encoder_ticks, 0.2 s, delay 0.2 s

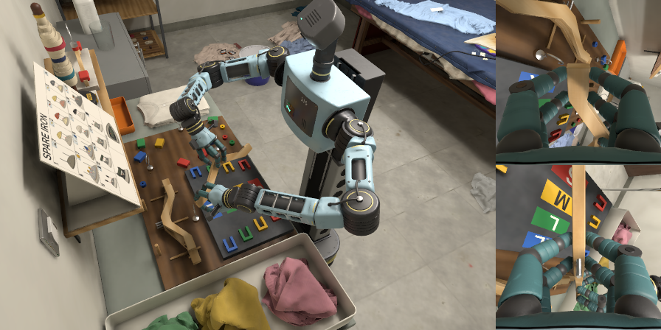R joints 74 29 -69 91 -71 85 117, 432 3 223, -31 51 -80, -43 67 60, 7, tips 19 -11 130, 19 12 130, -19 12 130, -19 -11 130. L joints 97 61 -112 112 -78 23 -19, 529 108 188, 42 -67 -61, 32 -52 79, 21, tips 19 19 130, 19 -19 131, -19 -19 131, -19 19 130. Torso joints 732. Base. Camera 688 751 1091, -30 -59 -75, -90 43 2
2891,2383,1260,3084,1239,3017,3379,7,19,-11,130,19,12,130,-19,12,130,-19,-11,130,3151,2742,778,3320,1164,2310,1835,21,19,19,130,19,-19,131,-19,-19,131,-19,19,130,732,0,0,2048

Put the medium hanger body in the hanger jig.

2891,2385,1260,3084,1239,3017,3380,0,19,14,115,19,-25,104,-19,-25,104,-19,24,105,3151,2743,779,3320,1166,2311,1834,39,19,31,130,19,-31,131,-19,-32,131,-19,30,131,732,0,0,2048
